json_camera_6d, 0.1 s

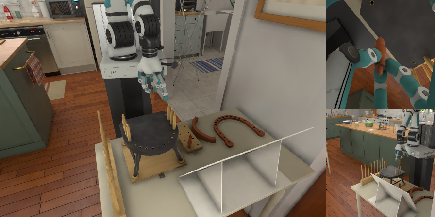R -48 -82 761, 2 82 57, -93 22 -29, 9, tips 0 -13 145, 89 -29 145, 7 10 146, -8 11 146, -91 -29 145. Base. Camera 662, 0 -82 -58
{"arm": {"position": [-0.048, -0.082, 0.761], "rotation": [0.365, 0.529, -0.766, -0.931, 0.221, -0.291], "gripper": 0.009, "thumb": [0.000, -0.013, 0.145], "index": [0.089, -0.029, 0.145], "middle": [0.007, 0.010, 0.146], "ring": [-0.008, 0.011, 0.146], "little": [-0.091, -0.029, 0.145]}, "base": [0.000, 0.000, 0.000]}

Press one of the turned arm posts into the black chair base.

{"arm": {"position": [-0.096, -0.077, 0.737], "rotation": [0.365, 0.532, -0.764, -0.931, 0.213, -0.297], "gripper": 0.008, "thumb": [0.000, 0.012, 0.128], "index": [0.089, -0.029, 0.145], "middle": [-0.008, -0.009, 0.130], "ring": [0.007, -0.009, 0.129], "little": [-0.091, -0.029, 0.145]}, "base": [0.000, 0.000, 0.000]}
